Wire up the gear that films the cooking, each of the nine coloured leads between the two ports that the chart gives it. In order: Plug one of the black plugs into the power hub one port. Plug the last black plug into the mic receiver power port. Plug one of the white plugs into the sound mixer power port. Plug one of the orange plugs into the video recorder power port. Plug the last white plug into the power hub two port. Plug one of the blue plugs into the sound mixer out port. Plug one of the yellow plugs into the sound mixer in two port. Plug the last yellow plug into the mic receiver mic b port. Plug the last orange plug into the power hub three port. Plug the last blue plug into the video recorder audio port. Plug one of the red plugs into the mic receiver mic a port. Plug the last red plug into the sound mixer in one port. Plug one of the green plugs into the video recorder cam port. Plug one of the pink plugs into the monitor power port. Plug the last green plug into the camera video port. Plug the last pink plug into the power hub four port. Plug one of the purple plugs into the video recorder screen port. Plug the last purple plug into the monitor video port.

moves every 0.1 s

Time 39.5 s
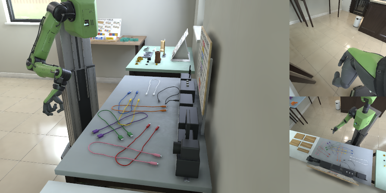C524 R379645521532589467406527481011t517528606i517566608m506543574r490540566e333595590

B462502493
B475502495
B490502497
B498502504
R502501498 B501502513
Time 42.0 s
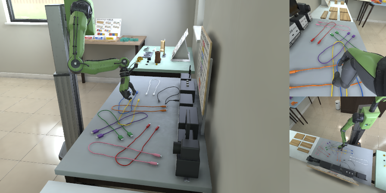C524 R485645577546589507460527413011t517528606i517566608m506543574r490540566e401595581

B499503580
B499503577
B499503572
B499503567
B500503563
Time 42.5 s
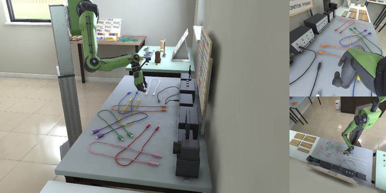C524 R504645608542589519485527405011t517528606i517566608m506543574r490540566e422595590

B500503558
R500500500 B500503551
B500503544
B500503537
R499500499500501500500 B500503530
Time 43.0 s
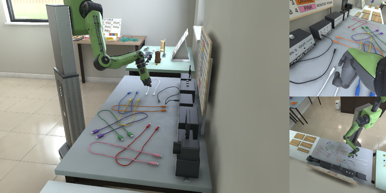C524 R512645631538589526502527404011t517528606i517566608m506543574r490540566e435595598

B500503523
B500503515
B500503507
hold
hold
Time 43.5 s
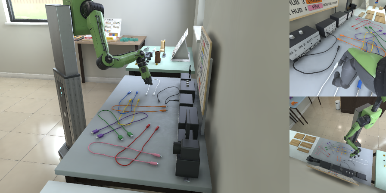C524 R513645638537589527506527404011t517528606i517566608m506543574r490540566e438595601

R502502494499505501500t500499500i500501500 B500500500
R504504487497511502500
R507506479494517503500
R509507472492523504500
R510509467490528505500
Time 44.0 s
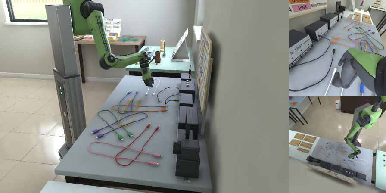C524 R516647629538592512483520404013t517528606i517567608m506544574r490540566e443595604

R511510465489531505500
R513511463488533505500
R513511463489532505500
R511511466490527504500
R508512471493522502500
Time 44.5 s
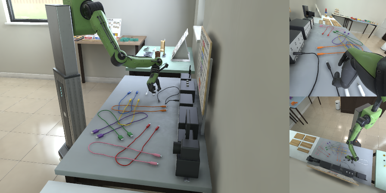C524 R522654610526594476433500425013t517528606i517567608m506544574r490540566e460592616

R505512479496515500500
R502512487498508499500
R500507494
hold
R500500500
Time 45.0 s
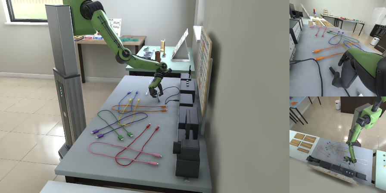C524 R523658603522592469423497436013t517528606i517567608m506544574r490540566e466590620

hold
R500501500500500500500
R502503498
R503506496501501500500
R504510494
R504513493502501500500
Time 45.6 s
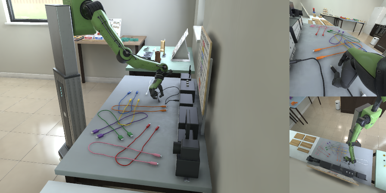C524 R524661601522593470423498437013t517528606i517567608m506544574r490540566e468589621

R503514495502501499500
R502512497502501499500
R501509499
R500505500501500500500
R500503501
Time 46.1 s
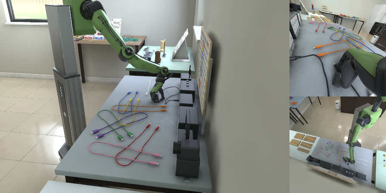C524 R525666600523593472422500438013t517528606i518567607m506544574r490540566e471588624

Rt500499501
hold
Rt500503501i500496501
Rt500504501
R499503500i500495501
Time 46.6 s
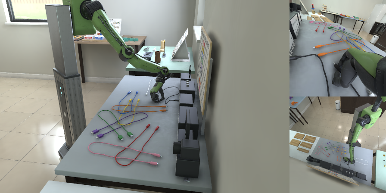C524 R525666600523593472422500438009t518530606i518564608m506544574r490540566e471588624

Rt500503500i501495500
Ri501495500
Rt499502500i500495500
Rt499502500i500496500
Rt499503501i500498501
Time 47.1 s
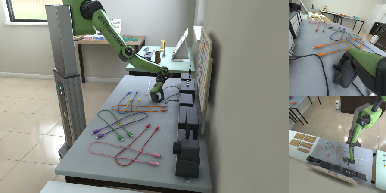C524 R525666600523593472422500438004t518532606i518559607m506544574r490540566e471588624

Rt500502499i501497499
Rt501510495i502491495m500500497r500500498
Rt501516491i503485490r500500497
Rt502517491i503485490m500500497
Rt502517492i503484491m500500497r500500497
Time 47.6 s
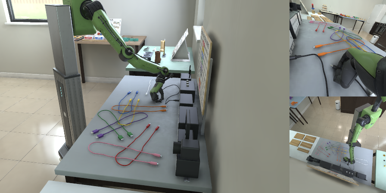C524 R525666600523593472422500438000t518536604i519556606m506544571r490540563e471588624

Rm500500497r500500497
Rm500500497
Rm500500497r500501497
hold
R499501500t503517491m500500497r500501497
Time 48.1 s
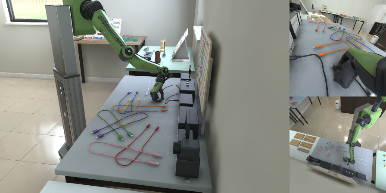C524 R525666600522593472422500438000t517536605i519556607m506544567r490541559e471588624

R500496500499501501500
R500489500498503503500m500500497r500501498
R501479501497504504500t502515492i503485491m500501498
R502472503497503505500t502510494i502489493m500501498r500501498
R506466506498498503500t502506497i502493496m500501498
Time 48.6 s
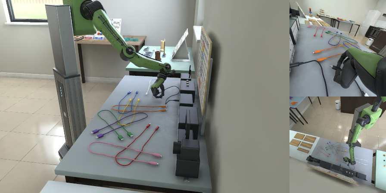C524 R526657600516593468419494441000t517536605i523556607m506545563r490542556e472586623

R511465510500492501500t502508496i500491494m500501499r500501499
R515471515503484497500t503511494i498490493
R519479518506477493500t503513493i500488492
R520488518507475492500t503515492i502486491
R518493517506478493500t503513493i500488492
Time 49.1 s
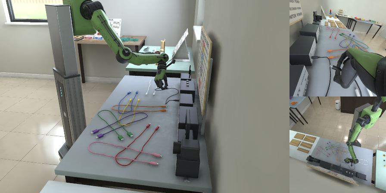C524 R536645609532593483444505418000t517536605i520556607m506545562r490543555e467588615

R515496514505483495500t503508496i500491495
R511498510503488497500t502506497i501493496
R506499505502493498500
Rt501507497
hold
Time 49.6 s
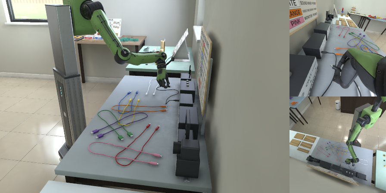C524 R539644613538592492457510410001t518535605i519556607m506545562r490543555e465588613

hold
B502500505
B507500518
B513500537
R501500503 B518501552
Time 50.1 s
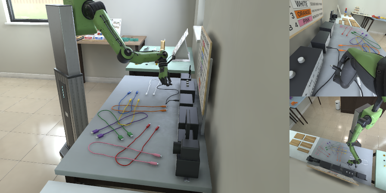C524 R545644627539592495464511407001t518535605i519556607m506545562r490543555e469588619

B521501558
B520501555
B516501544
R499499498 B510500529
R499499498500500500500
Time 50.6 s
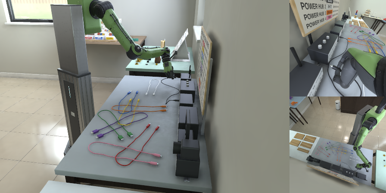C524 R556644659539592501479510403001t518535605i519556607m506545562r490543555e482588641

R499500498
hold
hold
hold
hold
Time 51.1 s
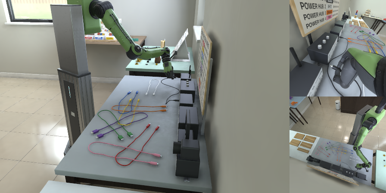C524 R555644659539592501478510403001t518535605i519556607m506545562r490543555e482588641

hold
hold
R495504506501498502500
R492509512501495505500
R491517518503492506500
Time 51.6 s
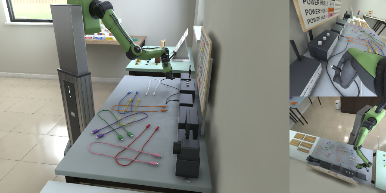C524 R553647662535594504483511402001t518535605i519556607m506545562r490543555e482589643

R493523519504491506500
R500523513504493504500
R507518506503495501500
R507510501502498499500t501508496r500500501
Rt502510495i502491495
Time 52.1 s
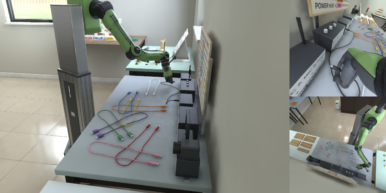C524 R554656667530595512491515402001t518535605i519556607m506545562r490543555e481591647

Rt501507497i501493497
Ri501493496
R501500500
R505501499t501509497i502491496
R510502499500501500500
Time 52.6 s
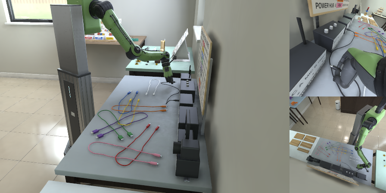C524 R555656666530594512491516402001t519535606i519556608m506545562r490543556e481591648

R514502498
R515502498501501501500
R512501498
R507500498
R503499498
